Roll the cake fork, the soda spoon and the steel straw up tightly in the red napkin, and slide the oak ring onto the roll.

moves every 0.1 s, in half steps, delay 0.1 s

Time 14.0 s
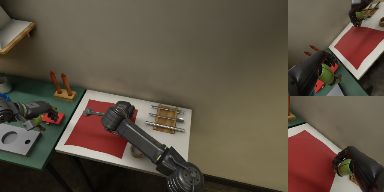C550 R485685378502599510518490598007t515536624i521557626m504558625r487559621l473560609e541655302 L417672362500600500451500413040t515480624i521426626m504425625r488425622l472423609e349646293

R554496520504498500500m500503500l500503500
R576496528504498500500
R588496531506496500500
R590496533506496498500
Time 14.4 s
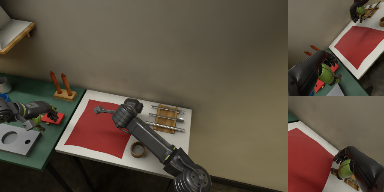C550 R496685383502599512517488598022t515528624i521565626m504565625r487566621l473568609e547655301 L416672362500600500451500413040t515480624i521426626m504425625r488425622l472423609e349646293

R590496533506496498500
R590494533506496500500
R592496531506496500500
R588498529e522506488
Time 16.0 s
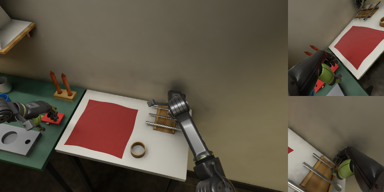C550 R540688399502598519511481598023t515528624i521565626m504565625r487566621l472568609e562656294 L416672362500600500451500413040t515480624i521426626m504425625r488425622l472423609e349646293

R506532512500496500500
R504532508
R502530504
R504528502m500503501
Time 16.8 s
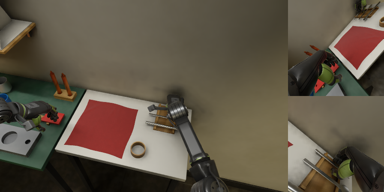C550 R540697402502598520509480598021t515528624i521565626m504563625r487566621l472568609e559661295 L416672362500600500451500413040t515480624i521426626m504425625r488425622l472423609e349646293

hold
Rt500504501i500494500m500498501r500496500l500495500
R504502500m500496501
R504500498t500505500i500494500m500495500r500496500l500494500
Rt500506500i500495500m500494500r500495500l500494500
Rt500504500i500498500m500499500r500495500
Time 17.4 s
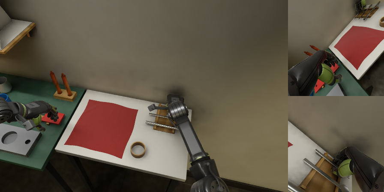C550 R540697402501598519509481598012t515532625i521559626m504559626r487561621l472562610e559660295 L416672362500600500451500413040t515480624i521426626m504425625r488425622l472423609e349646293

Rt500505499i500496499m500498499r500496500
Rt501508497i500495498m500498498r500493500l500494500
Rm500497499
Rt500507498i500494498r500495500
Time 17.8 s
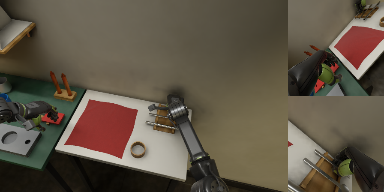C550 R540698402501598519509481598006t515536624i521557625m504557625r487555622l472556610e559660295 L416672362500600500451500413040t515480624i521426626m504425625r488425622l472423609e349646293

Rr500499499
Rr500498499
hold
Rr501499500
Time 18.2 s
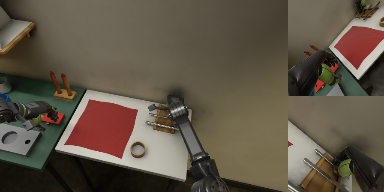C550 R540698402501598519509481598005t515536624i522557625m504556625r487553622l472553610e559660295 L416672362500600500451500413040t515480624i521426626m504425625r488425622l472423609e349646293

hold
hold
R500492498
R500484496
R492472492
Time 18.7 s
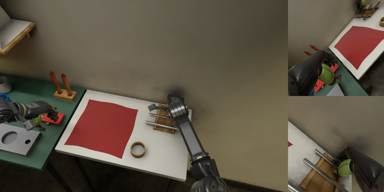C550 R540697402502598519509481598005t515536624i522556625m504556625r488554622l472553610e559660295 L416672362500600500451500413040t515480624i521426626m504425625r488425622l472423609e349646293

R482460488
R458456480
R434458470
R412462463
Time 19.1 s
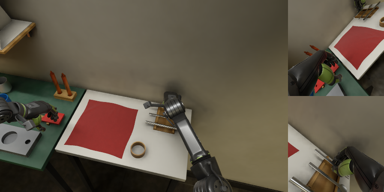C550 R534689399501598519509481598005t515536624i522556625m504556625r488554622l472553610e560657295 L416672362500600500451500413040t515480624i521426626m504425625r488425622l472423609e349646293

R400472459498502500500
R394486457494502500500e464500516
R394494455492502502500
R394500455490502502500
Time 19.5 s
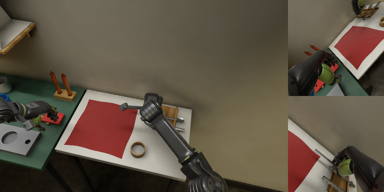C550 R511685390502599517510483598005t515536624i522556625m504556625r488554622l472553610e556656297 L416672362500600500451500413040t515480624i521426626m504425625r488425622l472423609e349646293

R394502455490502500500i499496499r500498499
R394502455492502502500
R398504457492504502500
R410510461
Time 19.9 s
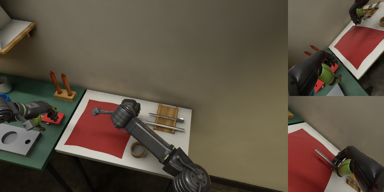C550 R488686380501599510513490599005t515536624i521557626m504556625r488553622l472553610e545655301 L416672362500600500451500413040t515480624i521426626m504425625r488425622l472423609e349646293

R424516466496500500500e454490508
R440524470496500500500e464480506
R452524476e468472506
R468520484e476478504
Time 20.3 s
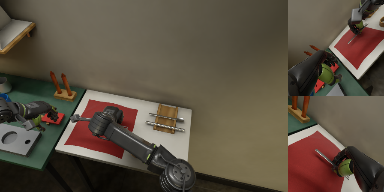C550 R470691373501600507514493599005t515536624i521557626m504556625r488553622l472553610e533651304 L416672362500600500451500413040t515480624i521426626m504425625r488425622l472423609e349646293

R480510488e484488502
R492502494
R498500496
hold
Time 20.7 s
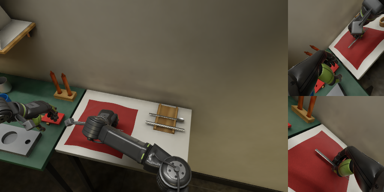C550 R468693372501600507514493599005t515536624i521557626m504556625r488553622l472553610e531649304 L416672362500600500451500413040t515480624i521426626m504425625r488425622l472423609e349646293

hold
R500502498
R498508498500498500500
R494516498500496500500
R492520498500496500500
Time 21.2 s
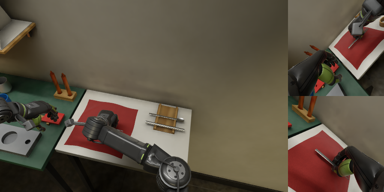C550 R467694372501600507513493599005t515536624i521557626m504556625r488553622l472553610e531650304 L416672362500600500451500413040t515480624i521426626m504425625r488425622l472423609e349646293

R494518496500496502500
R496512496
R500504498502498500500
hold
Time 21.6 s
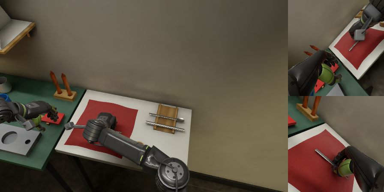C550 R465698372500600507510493599005t515536624i521557626m504556625r488553622l472553610e531652304 L416672362500600500451500413040t515480624i521426626m504425625r488425622l472423609e349646293

hold
Rt500505499i500496499m500499500
Rt500502500i500499500m500499500r500499500
Rt500499500i500501500m500501500r500501500l500501500
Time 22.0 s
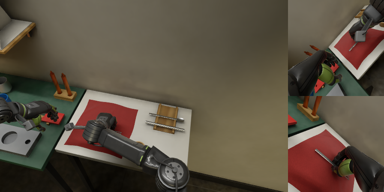C550 R465699372501600507510493599006t515536625i521557626m504556625r488553622l472553610e531652304 L416672362500600500451500413040t515480624i521426626m504425625r488425622l472423609e349646293

Rt500497500i500503500m500504500r500504500l500504500
Rt500495500i500505500m500506500r500506500l500506500
Rt500490499i500510499m500511500r500514500l500513500
Rt500493499l500510500
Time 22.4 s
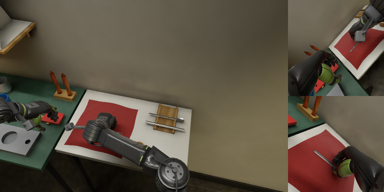C550 R465698372501600507510493599014t515531625i521561626m504560625r488558622l472558610e531652304 L416672362500600500451500413040t515480624i521426626m504425625r488425622l472423609e349646293

Rt500496500l500508500
Rl500506500
hold
hold
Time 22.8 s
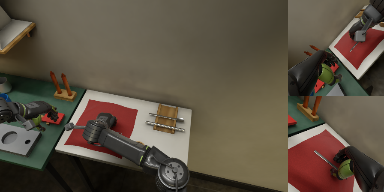C550 R465698372501600507510493599028t515526625i521568625m504568625r488568622l472569610e531652304 L416672362500600500451500413040t515480624i521426626m504425625r488425622l472423609e349646293

hold
R502496498i500499500
R502490498
R502482498
R508468498
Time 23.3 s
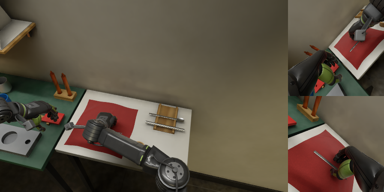C550 R465697372501600507510493599027t515526625i521568625m504568625r488568622l472571610e531652304 L416672362500600500451500413040t515480624i521426626m504425625r488425622l472423609e349646293

R518456502
R542452508
R566452514
R590464521
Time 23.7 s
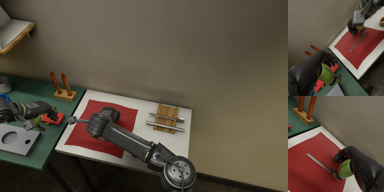C550 R472689373501600507510493599027t515526625i521567625m504568625r488568622l472571610e534647304 L416672362500600500451500413040t515480624i521426626m504425625r488425622l472423609e349646293

R602474525
R610486525
R616490525
R616494525e560508478
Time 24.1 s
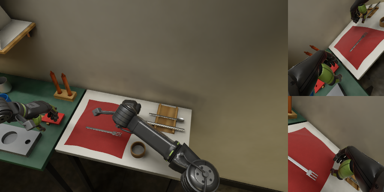C550 R494684379500600507510493599027t515526625i521567625m504568625r488568622l472571610e549645300 L416672362500600500451500413040t515480624i521426626m504425625r488425622l472423609e349646293

R612494525e548512482
R610496527500498500500 Le500502500
R608500525
R606508523
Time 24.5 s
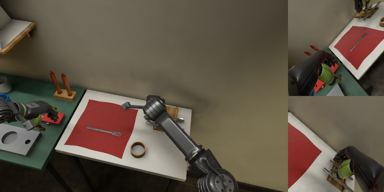C550 R519684386500600507509493599027t515526625i521567625m504568625r488568622l472571610e560647295 L416672362500600500451500413040t515480624i521426626m504425625r488425622l472423609e349646293

R594508521
R570514516
R542508508
R518502502
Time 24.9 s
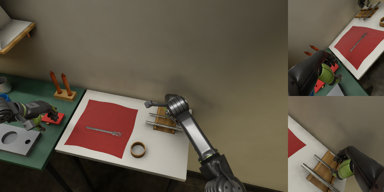C550 R537686390500600507509493599027t515526625i521567625m504568625r488568622l472571610e566649292 L416672362500600500451500413040t515480624i521426626m504425625r488425622l472423609e349646293

hold
hold
hold
hold
R502510498
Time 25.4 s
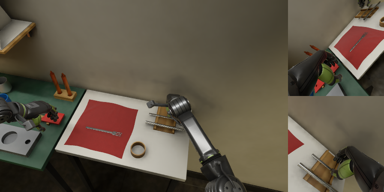C550 R538686391500600507509493599027t515526625i521567625m504568625r488568622l472571610e566649292 L416672362500600500451500413040t515480624i521426626m504425625r488425622l472423609e349646293

R502522498
R502536498
R500542498500502500500
R500538496
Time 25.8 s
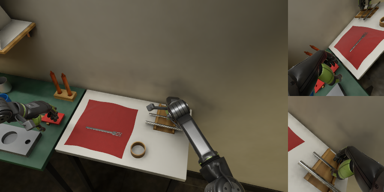C550 R538692391500600507509493599027t515526625i521567625m504568625r488568622l472571610e566652292 L416672362500600500451500413040t515480624i521426626m504425625r488425622l472423609e349646293

R500528496
hold
R502502498
hold
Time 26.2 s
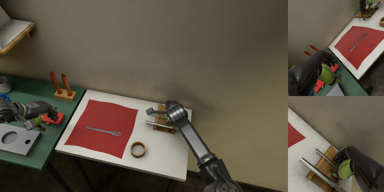C550 R538698391500600507510493599027t515526625i521567625m504568625r488568622l472571610e566655292 L416672362500600500451500413040t515480624i521426626m504425625r488425622l472423609e349646293

hold
Rt500506500i500496500m500495500r500495500l500494500
hold
Rt500506500i500496500m500495500r500495500l501494500
Rt500505500i500496500m500495500r500495500l501493500
Rt500505500i500496500m500495500r500495500l500494500
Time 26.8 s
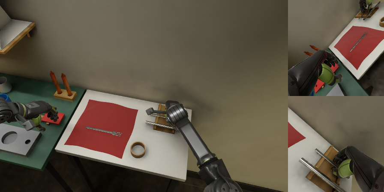C550 R538698391500600507510493599017t515531625i521564625m504563625r488563622l472565610e566655292 L416672362500600500451500413040t515480624i521426626m504425625r488425622l472423609e349646293

Rt500505500i500496500m500495500r500495500
Ri500496500m500496500r500496500
Rt500501499i500498500m500499500
Rt500505498r500497500l500497500
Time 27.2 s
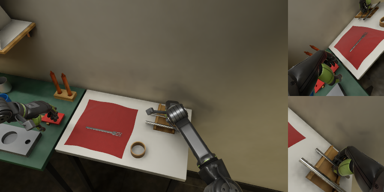C550 R538698391500600507510493599007t516536625i521559625m504557626r488557622l472559610e566655292 L416672362500600500451500413040t515480624i521426626m504425625r488425622l472423609e349646293

Rt500508497i500498499m500499499
hold
Ri500496499m500498499r500498500l501499500
Rt500506499
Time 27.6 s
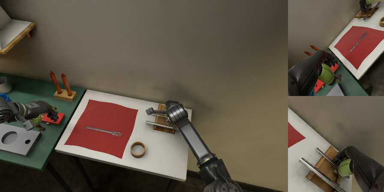C550 R538698391500600507510493599006t516538624i521559625m504557625r488555622l472556610e566655292 L416672362500600500451500413040t515480624i521426626m504425625r488425622l472423609e349646293

Rr500498499
Rr500498499
hold
hold
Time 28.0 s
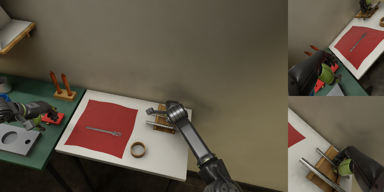C550 R538698391500600507510493599006t516537624i521559626m504557625r487554622l473556610e566655292 L416672362500600500451500413040t515480624i521426626m504425625r488425622l472423609e349646293

hold
hold
R502490498
R498482496
R486466494
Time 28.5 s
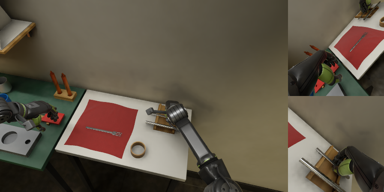C550 R538697391500600507510493599006t516537625i521559626m504557625r487554622l473556610e566654292 L416672362500600500451500413040t515480624i521426626m504425625r488425622l472423609e349646293

R470456490
R440450482
R412454473
R392466469500502500500
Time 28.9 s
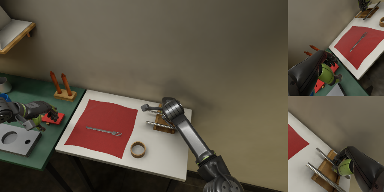C550 R531689389500600507510493599006t516537625i521559626m504557625r487554622l473556610e565650293 L416672362500600500451500413040t515480624i521426626m504425625r488425622l472423609e349646293

R384480467
R382492467500502500500
R380500465500502500500
R380502465500502500500
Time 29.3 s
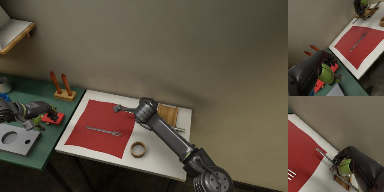C550 R505685382501600507511493599006t516537625i521559626m504557625r487554622l473556610e556647298 L416672362500600500451500413040t515480624i521426626m504425625r488425622l472423609e349646293

R384502467500504500500
R396508469
R412516475
R430524478
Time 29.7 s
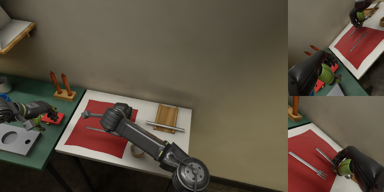C550 R480686375501600507513493599006t516537625i521559626m504557625r487554622l473556610e541646303 L416672362500600500451500413040t515480624i521426626m504425625r488425622l472423609e349646293

R446526482
R466520488
R480512492
R492504494
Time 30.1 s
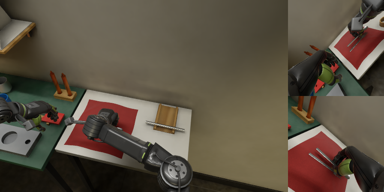C550 R467692372501600507513493599006t516537625i521559626m504557625r487554622l473556610e531648304 L416672362500600500451500413040t515480624i521426626m504425625r488425622l472423609e349646293

R498500496
hold
hold
R500502498i499495498m500499500
R500508498500498500500
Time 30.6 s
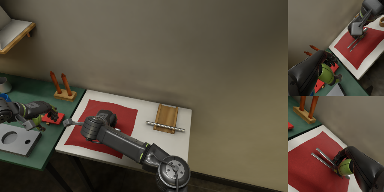C550 R466693371501600507513493599006t516537625i521559626m504557625r487554622l473556610e530648304 L416672362500600500451500413040t515480624i521426626m504425625r488425622l472423609e349646293

R498516496500494500500
R500520496500492500500
R500518496
R500512498500496500500
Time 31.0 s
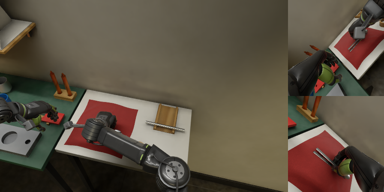C550 R466696371501600507509493599005t516537625i521558625m504557625r487554622l473556610e531650304 L416672362500600500451500413040t515480624i521426626m504425625r488425622l472423609e349646293

hold
hold
hold
Rt500503499i500498499r500499500
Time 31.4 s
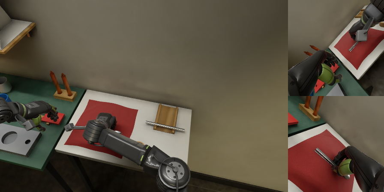C550 R465698371501600507508493599005t516537625i521558625m504557625r487554622l473556610e531651304 L416672362500600500451500413040t515480624i521426626m504425625r488425622l472423609e349646293

Rt501500500i500499500m500499500r500499500
Rt500498500i500502500m500502500r500502500l500502500
Rt500496500i500504500m500505500r500505500l500505500
Rt499489500i500511500m500511500r500512500l500513500
